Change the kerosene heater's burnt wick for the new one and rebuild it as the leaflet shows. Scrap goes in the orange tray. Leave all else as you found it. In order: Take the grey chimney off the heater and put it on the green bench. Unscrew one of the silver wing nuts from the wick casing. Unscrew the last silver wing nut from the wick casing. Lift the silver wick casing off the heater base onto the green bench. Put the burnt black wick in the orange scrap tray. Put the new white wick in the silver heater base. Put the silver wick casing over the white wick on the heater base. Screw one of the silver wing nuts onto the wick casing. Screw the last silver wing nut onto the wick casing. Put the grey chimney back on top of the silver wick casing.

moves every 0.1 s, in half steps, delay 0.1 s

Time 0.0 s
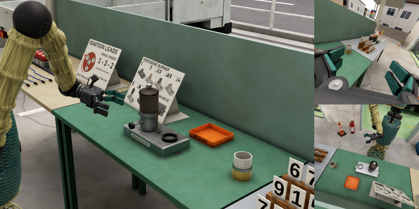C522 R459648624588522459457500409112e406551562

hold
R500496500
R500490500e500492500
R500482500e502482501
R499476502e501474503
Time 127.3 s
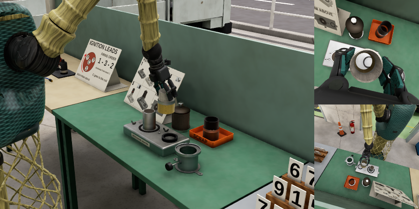C522 R509660691529594521560500420072e479498626

R427518570503484499500e527532533
R436518562503486499500e522530535
R451514544502488501500e515524529
R467510529502492501500
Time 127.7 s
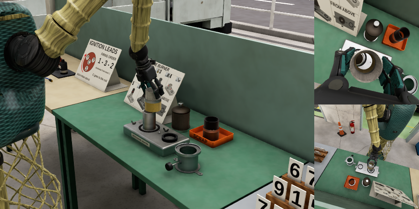C522 R492664707527593525569499428072e485505635

R485504514
R495502502
hold
hold
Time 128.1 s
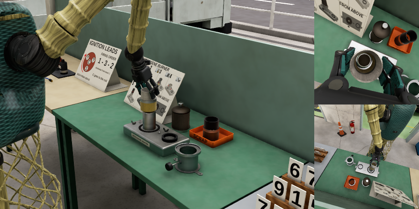C522 R489665709526593527571500430072e486507636

R501512503
R501524503
R501528503
R500528500
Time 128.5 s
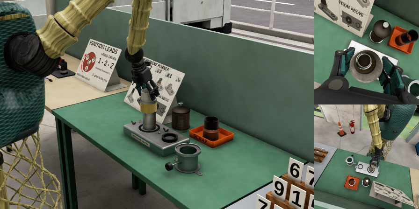C522 R489668710527593527571500430072e488509637

R500538500
R497554501
R497566501
R497568501
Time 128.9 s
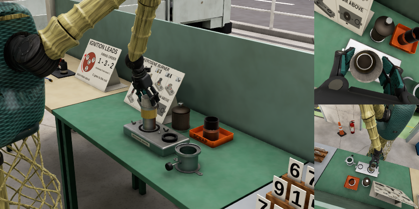C522 R490676710527593527571499429072e494518638

R498560499
R498550499e531556502
R498534499e522540499
R496520501e513524500
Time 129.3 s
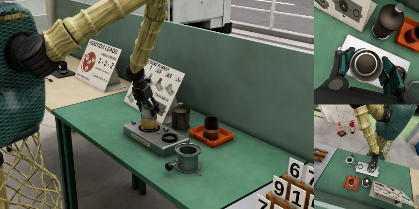C522 R490689710527593527571500429072e502532641

R496508501e506510500
Re503508503
hold
hold
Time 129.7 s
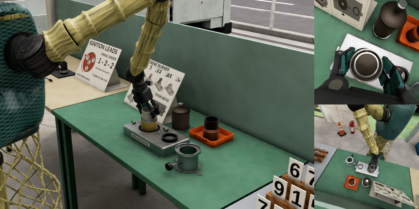C522 R490691710527593527571500430072e503534641

R500500500 B500500500
hold
hold
hold
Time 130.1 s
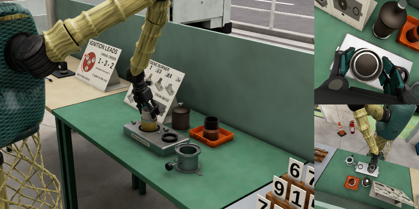C522 R490691710527593527571500430072e503534640

R499500502500500500524
hold
hold
hold
hold
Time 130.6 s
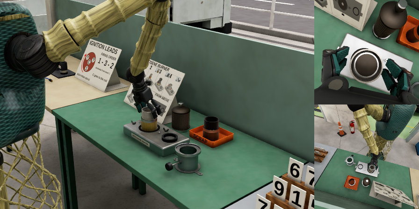C522 R490691710527593527571500429096e503534641

hold
hold
hold
R499500497
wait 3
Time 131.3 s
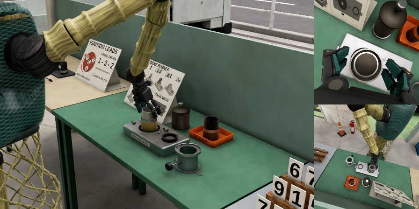C522 R490691709527593527571500429096e503534640

R491484495
R487468489500500500516
R489456477498498499500
R495458465497496501500
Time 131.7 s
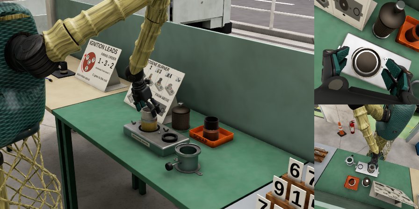C522 R489688708527593527571500430097e502531639

R511472451497494501500
R527494433497492501500
R541510419495488502500
R546514410495486502500
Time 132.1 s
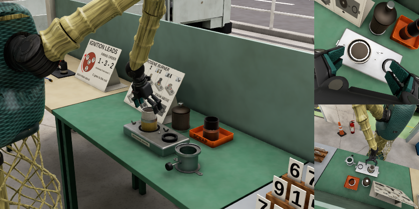C522 R492682696524593527575500434112e500523624

R547514408495486502500
R547516408496488501500
R549516409496488501500
R549516409495486502500e499500430
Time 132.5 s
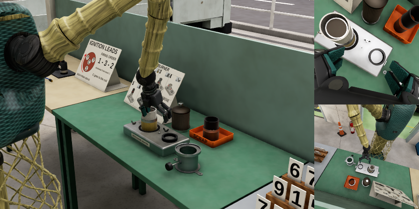C522 R502686676520594527581499442112e501522608

R549516409495486502500e498504427
R547516408496488501500e496504433
R547516408496488501500e493500447
R547514408496486501500e492498455
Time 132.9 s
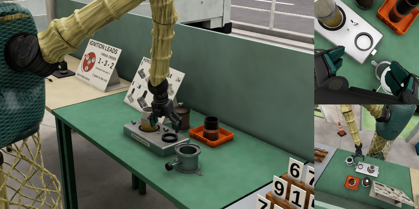C522 R511689658516595526587500450112e500523596

R549514409496486501500e493498466
R546516410497488503500e496500475
R543514418497488501500
R538512428497490501500
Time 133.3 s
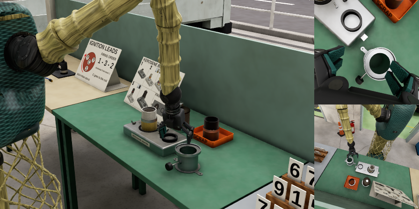C522 R521693639511596526591500459112e499524587

R527510446496492501500
R518506466
R510502484498498499500
hold
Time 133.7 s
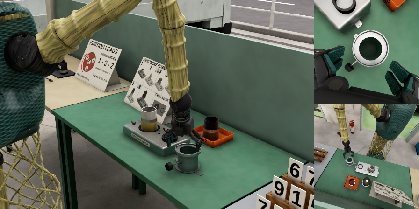C522 R528695626509596525594500465112e499524585

hold
hold
R497498501
hold
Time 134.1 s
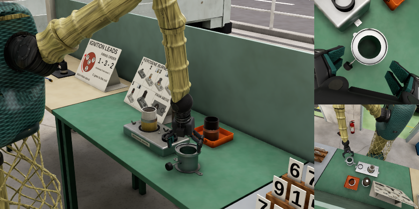C522 R528695626509596525594500465112e499524585

hold
R497498501
hold
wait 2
R500522500
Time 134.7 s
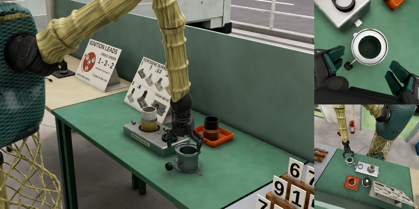C522 R528695626509596525594500465112e499524585

R499546502
R501566503502500501500
R506570506503500499500
R506556519
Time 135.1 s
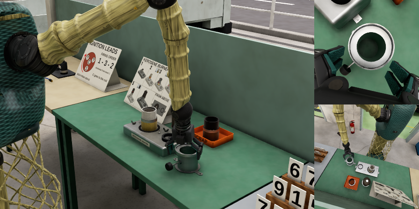C522 R528706626509596526594501465112e503532582

R510532533
R509510541
R509500541
R508496537
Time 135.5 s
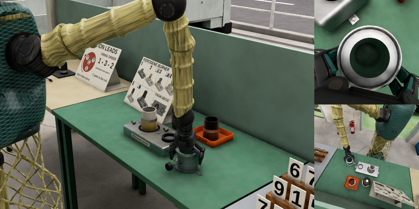C522 R531713632509596526594500465112e508542584

R506496532
R502498520
hold
hold
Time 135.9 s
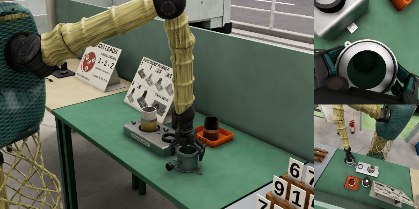C522 R532712638510596526594500465112e509541590

R503502497500500500460
R503502499500500500460
R500498500500500500460
R497498501500500500490
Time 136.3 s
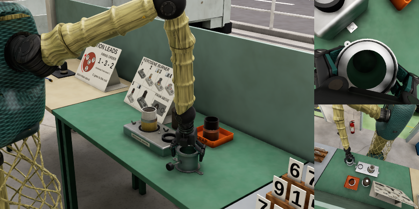C522 R533712638509596526594500465109e509542590

R497498501500500500490
R497498501500500500490
hold
hold
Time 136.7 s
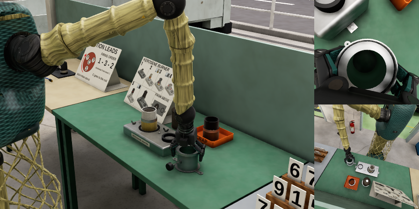C522 R532712638509596526594500465109e509542590

hold
hold
R500478500
R499452502
R492424512
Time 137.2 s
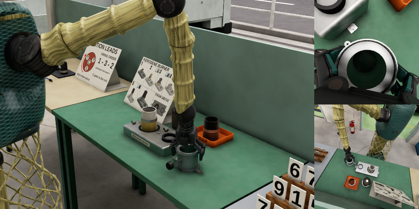C522 R533710638509596526594500465109e509540590

R481406523
R474398538
R469402546498502499500
R464408555e443414578
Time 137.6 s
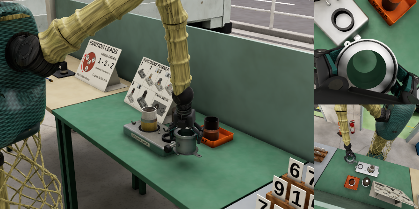C522 R529691643510596526594500465109e500522598

R462414561
R459422568
R458434572
R456450578
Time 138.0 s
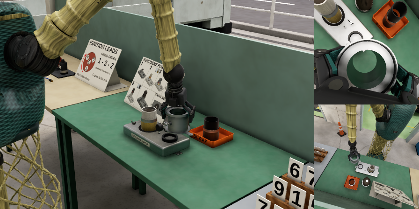C522 R520671659510596526593499464109e484502618

R450464584
R445478591
R442488594
R443498592502502501500
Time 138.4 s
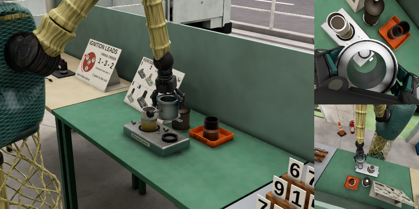C522 R509666678510596525593499464109e477497633

R445504591
R445506591
R445508591
R447508585
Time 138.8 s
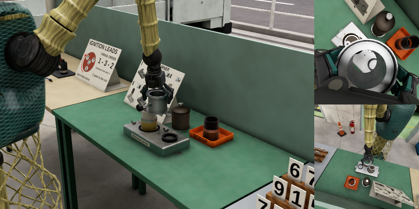C522 R499668695510596526593500463109e476499641

R453508575
R466506554
R479504535
R490500518
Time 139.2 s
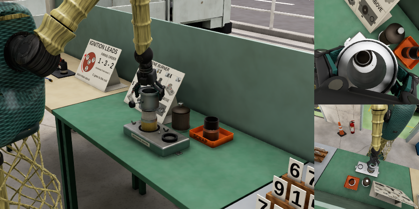C522 R490670709510596526593500463109e474501653

R496498505
hold
hold
hold
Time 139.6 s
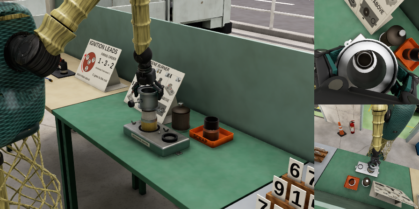C522 R490670710510596526593500463109e474502654

hold
R500498500
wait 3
R498512499498504499500e509512503
R498526499500506500500e532530494
